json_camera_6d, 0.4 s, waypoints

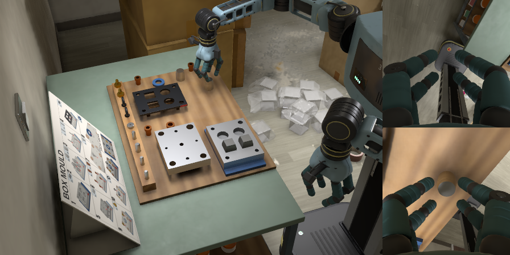R 63 -200 1617, 3 73 68, 67 -52 53, 31, tips 19 -23 131, 19 23 131, -19 24 131, -19 -23 131. L 302 146 987, 4 73 68, -64 -50 58, 22, tips 19 19 131, 19 -19 131, -19 -19 131, -19 18 131. Base. Camera 1037, -4 -73 -68
{"right": {"position": [0.063, -0.200, 1.617], "rotation": [-0.740, -0.440, 0.509, 0.672, -0.519, 0.528], "gripper": 0.031, "thumb": [0.019, -0.023, 0.131], "index": [0.019, 0.023, 0.131], "middle": [-0.019, 0.024, 0.131], "ring": [-0.019, -0.023, 0.131]}, "left": {"position": [0.302, 0.146, 0.987], "rotation": [-0.764, 0.464, -0.448, -0.644, -0.502, 0.578], "gripper": 0.022, "thumb": [0.019, 0.019, 0.131], "index": [0.019, -0.019, 0.131], "middle": [-0.019, -0.019, 0.131], "ring": [-0.019, 0.018, 0.131]}, "base": [0.000, 0.000, 0.000]}

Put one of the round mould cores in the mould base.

{"right": {"position": [0.067, -0.170, 1.643], "rotation": [-0.740, -0.440, 0.509, 0.672, -0.520, 0.528], "gripper": 0.031, "thumb": [0.019, -0.023, 0.131], "index": [0.019, 0.023, 0.131], "middle": [-0.019, 0.024, 0.131], "ring": [-0.019, -0.023, 0.131]}, "left": {"position": [0.302, 0.146, 0.987], "rotation": [-0.764, 0.464, -0.448, -0.644, -0.503, 0.577], "gripper": 0.022, "thumb": [0.019, 0.019, 0.132], "index": [0.019, -0.019, 0.131], "middle": [-0.019, -0.019, 0.131], "ring": [-0.019, 0.019, 0.131]}, "base": [0.000, 0.000, 0.000]}
